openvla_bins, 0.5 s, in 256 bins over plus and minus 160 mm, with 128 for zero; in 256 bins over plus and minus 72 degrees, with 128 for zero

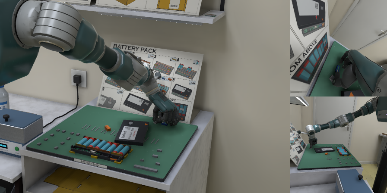R 80 114 1636, -6 94 34, 88 20 -42, 19, tips 16 23 106, 17 71 108, 6 44 74, -10 41 66, -21 39 60. Base. Camera 677, 4 -94 -34

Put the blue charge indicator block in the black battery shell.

128 128 128 128 128 128 28 129 132 128 129 121 128 128 128 128 128 128 128 128 128 128 128 128 128
